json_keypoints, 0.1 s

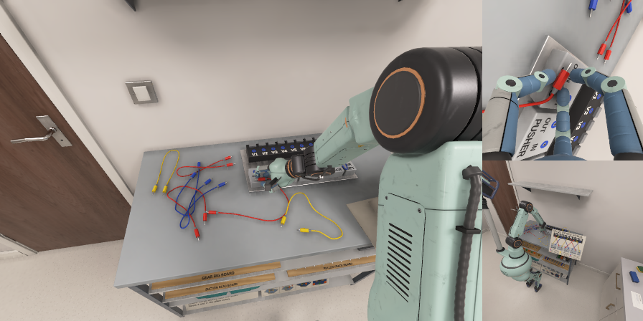R 509 74 921, 43 46 -78, 86 5 51, 22, tips 0 -19 147, 17 10 147, -15 10 146. Base. Camera 51 202 1523, 67 -7 -73, -10 -99 0
{"arm": {"points": [457.4, 18.1, 1014.2, 490.9, 72.7, 910.6, 526.8, 74.7, 931.7], "thumb": [0.0, -18.9, 146.6], "index": [16.7, 9.8, 146.9], "middle": [-15.5, 9.8, 146.5]}, "base": [0.0, 0.0, 0.000]}

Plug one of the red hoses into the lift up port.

{"arm": {"points": [454.3, -5.1, 993.1, 492.5, 72.0, 906.9, 525.2, 74.1, 933.5], "thumb": [0.0, -19.2, 146.5], "index": [17.4, 9.5, 146.5], "middle": [-15.9, 9.2, 146.7]}, "base": [0.0, 0.1, 0.000]}
